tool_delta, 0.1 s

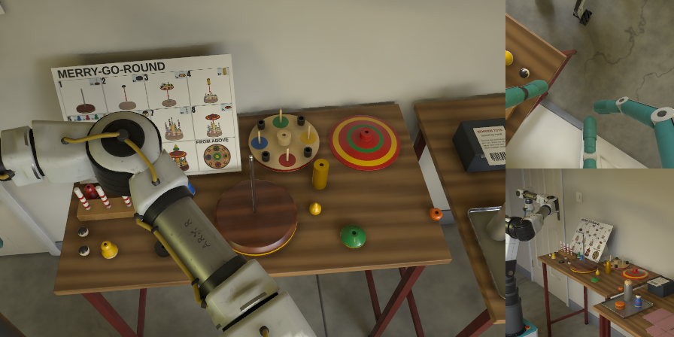R -567 756 373, 0 100 0, -99 0 -17, 42, tips 0 -60 199, 10 6 200, -10 6 200. Base. Camera 979, -4 81 58, 100 4 0

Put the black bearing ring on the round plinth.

R491456495501497507499i499500500m501500500 B500500500
